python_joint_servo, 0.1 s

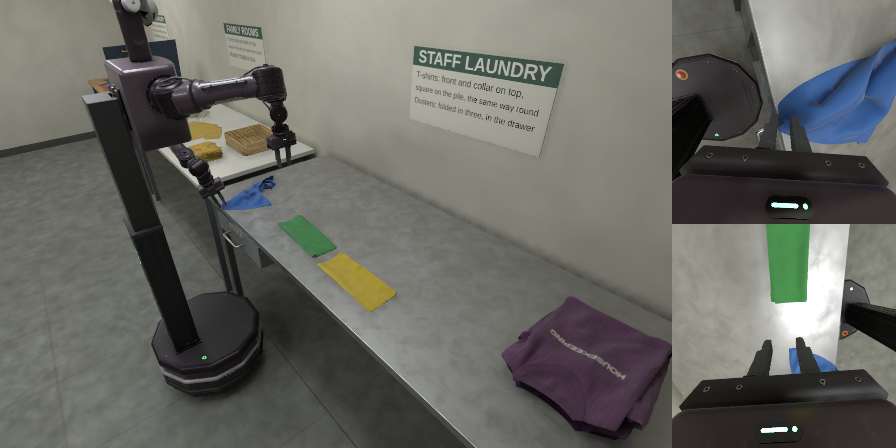R joints 101 40 -114 107 -72 3 65, 451 -170 1066, 0 0 -100, -100 0 0, 34. L joints 8 50 -83 111 6 -56 -25, 245 118 820, 30 -8 -95, 92 -25 31, 17. Torso joints 901. Base. Camera -225 -1499 1693, 48 69 -54, 81 -59 -4
right.servo_j([1.765, 0.699, -1.989, 1.862, -1.250, 0.061, 1.139])
right.gripper.move(0.034)
left.servo_j([0.145, 0.865, -1.444, 1.946, 0.109, -0.986, -0.432])
left.gripper.move(0.017)
torso.move(0.901)
base.move(0.000, 0.000, 0.000)

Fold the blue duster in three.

right.servo_j([1.764, 0.699, -1.989, 1.861, -1.249, 0.061, 1.138])
left.servo_j([0.143, 0.864, -1.444, 1.945, 0.109, -0.986, -0.432])
left.gripper.move(0.014)
